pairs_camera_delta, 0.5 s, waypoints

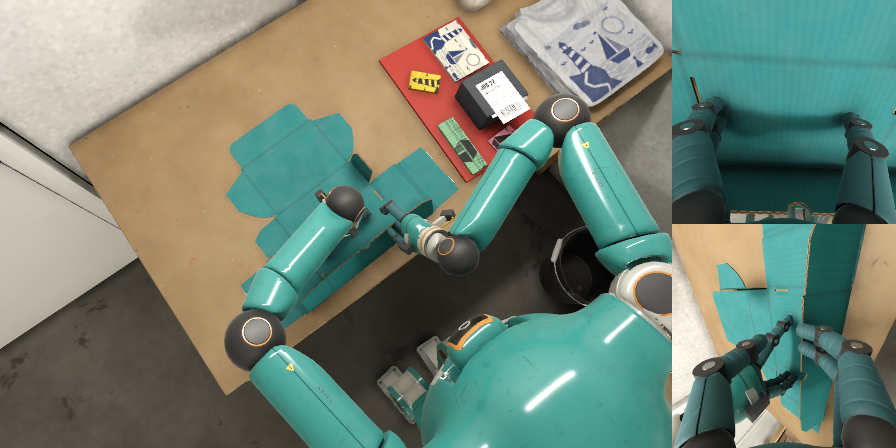R 119 -8 1050, -40 -27 88, 49 75 45, 33, tips 0 -27 146, 12 21 146, -12 24 146. L 14 21 1127, -1 24 97, 78 -60 16, 126, tips 0 75 145, 12 -74 146, -12 -74 146. Base. Camera 1112, 0 -25 -97

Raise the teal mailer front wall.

R: position x=+11 y=-2 z=-18 rotation rx=-2.1 ry=+1.9 rz=-0.5 grip=+3 thumb thumb_x=+0 thumb_y=+0 thumb_z=+0 index index_x=+0 index_y=+5 index_z=+1 middle middle_x=+0 middle_y=+2 middle_z=+0 | L: position x=-1 y=+7 z=+12 rotation rx=-0.6 ry=+0.3 rz=+0.0 grip=-9 thumb thumb_x=+0 thumb_y=-6 thumb_z=+2 index index_x=+0 index_y=+2 index_z=+1 middle middle_x=+0 middle_y=+9 middle_z=+3 | base forward=+0 left=+0 turn_left=+0.0
